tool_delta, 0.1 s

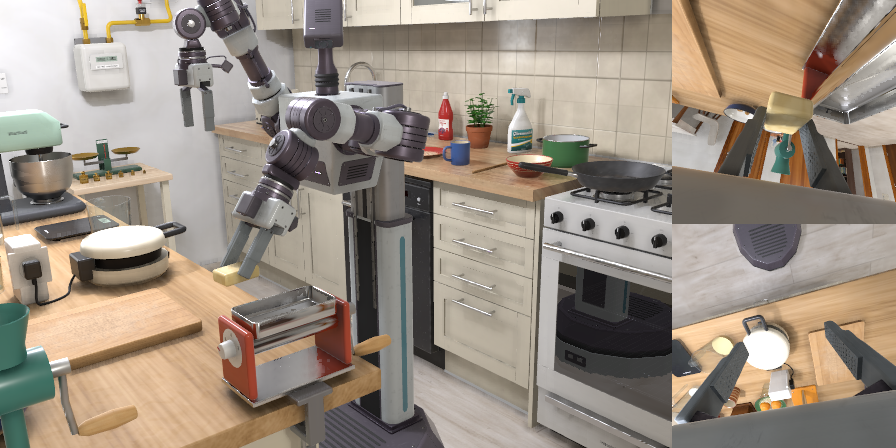R -334 211 1655, 0 100 0, 58 0 -81, 104. L -190 397 1119, -46 80 -40, 66 0 -75, 44. Camera 582, -1 27 96, 100 4 0

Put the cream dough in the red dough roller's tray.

R500500500500500500500 L515553492504499507499
